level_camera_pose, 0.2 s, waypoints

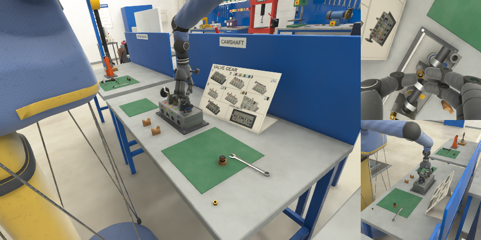R -5 389 988, 1 100 0, -50 0 -86, 12, tips 0 -18 159, 15 17 160, -15 16 160. Camera 539, -5 47 88, 100 10 0
R499597497501600500450500414012t500500500i500500500m500500500

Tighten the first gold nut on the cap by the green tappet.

R499597496500600500492500400011t500498500i500500501
